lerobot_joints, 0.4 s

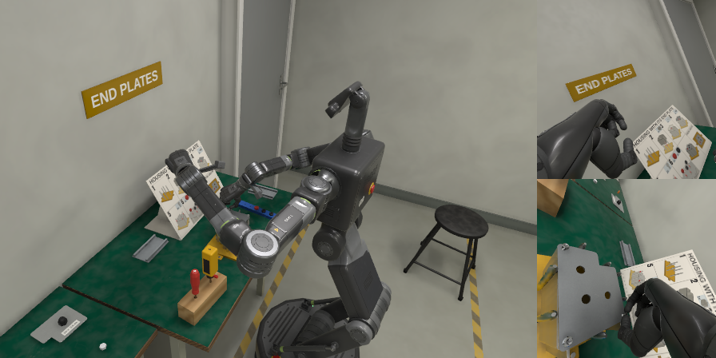R joints 56 10 -77 96 29 -70 22, 442 99 121, 21 -14 -97, 57 82 0, 0, tips 17 35 106, 19 55 108, 7 44 66, -10 42 59, -22 41 54. L joints 97 94 -83 112 127 -30 -17, 449 342 447, 44 -49 -75, -74 27 -61, 7, tips 18 -31 106, 18 -63 108, 6 -44 74, -10 -40 66, -21 -39 60. Torso joints 377. Base. Camera -351 1163 1138, 42 -73 -54, -85 -53 7
{"right_j1.pos": 55.8, "right_j2.pos": 10.3, "right_j3.pos": -76.7, "right_j4.pos": 96.3, "right_j5.pos": 29.5, "right_j6.pos": -69.7, "right_j7.pos": 22.0, "right_grip.pos": 0, "right_thumb_x.pos": 17.3, "right_thumb_y.pos": 35.5, "right_thumb_z.pos": 106.1, "right_index_x.pos": 19.1, "right_index_y.pos": 54.5, "right_index_z.pos": 107.6, "right_middle_x.pos": 6.7, "right_middle_y.pos": 44.2, "right_middle_z.pos": 66.2, "right_ring_x.pos": -9.8, "right_ring_y.pos": 41.8, "right_ring_z.pos": 59.0, "right_little_x.pos": -21.6, "right_little_y.pos": 40.7, "right_little_z.pos": 53.6, "left_j1.pos": 96.6, "left_j2.pos": 94.0, "left_j3.pos": -83.1, "left_j4.pos": 112.3, "left_j5.pos": 126.6, "left_j6.pos": -30.4, "left_j7.pos": -17.3, "left_grip.pos": 7, "left_thumb_x.pos": 17.7, "left_thumb_y.pos": -31.2, "left_thumb_z.pos": 106.0, "left_index_x.pos": 17.6, "left_index_y.pos": -63.0, "left_index_z.pos": 108.3, "left_middle_x.pos": 6.3, "left_middle_y.pos": -43.6, "left_middle_z.pos": 74.2, "left_ring_x.pos": -9.6, "left_ring_y.pos": -40.4, "left_ring_z.pos": 66.2, "left_little_x.pos": -21.2, "left_little_y.pos": -39.2, "left_little_z.pos": 59.6, "t1.pos": 377.0, "forward.pos": 0.0, "left.pos": 0.0, "turn_left.pos": 0.0}

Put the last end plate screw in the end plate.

{"right_j1.pos": 55.8, "right_j2.pos": 10.5, "right_j3.pos": -76.5, "right_j4.pos": 96.7, "right_j5.pos": 29.7, "right_j6.pos": -70.0, "right_j7.pos": 21.9, "right_grip.pos": 0, "right_thumb_x.pos": 17.3, "right_thumb_y.pos": 39.8, "right_thumb_z.pos": 105.4, "right_index_x.pos": 19.8, "right_index_y.pos": 50.6, "right_index_z.pos": 105.8, "right_middle_x.pos": 6.7, "right_middle_y.pos": 44.2, "right_middle_z.pos": 63.2, "right_ring_x.pos": -9.8, "right_ring_y.pos": 42.8, "right_ring_z.pos": 56.6, "right_little_x.pos": -21.7, "right_little_y.pos": 42.1, "right_little_z.pos": 50.9, "left_j1.pos": 96.6, "left_j2.pos": 94.0, "left_j3.pos": -83.1, "left_j4.pos": 112.3, "left_j5.pos": 126.5, "left_j6.pos": -30.4, "left_j7.pos": -17.2, "left_grip.pos": 7, "left_thumb_x.pos": 17.7, "left_thumb_y.pos": -31.2, "left_thumb_z.pos": 106.0, "left_index_x.pos": 17.8, "left_index_y.pos": -62.0, "left_index_z.pos": 108.1, "left_middle_x.pos": 6.3, "left_middle_y.pos": -44.0, "left_middle_z.pos": 74.0, "left_ring_x.pos": -9.7, "left_ring_y.pos": -39.8, "left_ring_z.pos": 65.6, "left_little_x.pos": -21.0, "left_little_y.pos": -39.1, "left_little_z.pos": 59.5, "t1.pos": 376.9, "forward.pos": 0.1, "left.pos": 0.0, "turn_left.pos": 0.0}
